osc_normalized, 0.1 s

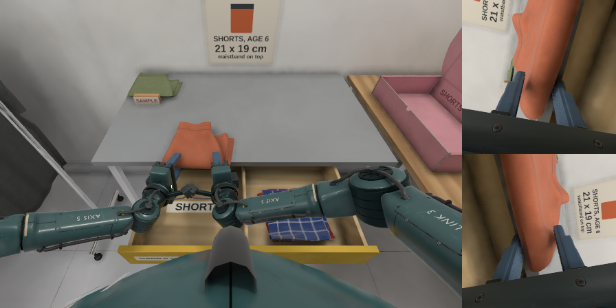R 548 44 793, 96 19 -23, 23 2 97, 38. L 545 163 794, 96 -18 -23, -23 1 -97, 37. Base. Head 0 48. Camera 108 0 1316, 67 0 -74, 0 -100 0

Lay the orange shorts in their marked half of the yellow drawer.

[0.000, 0.000, 0.000, 0.000, 0.000, 0.000, 0.36, 0.000, 0.000, 0.000, 0.000, 0.000, 0.000, 0.39, 0.000, 0.000, 0.000, 0.000, 0.000]
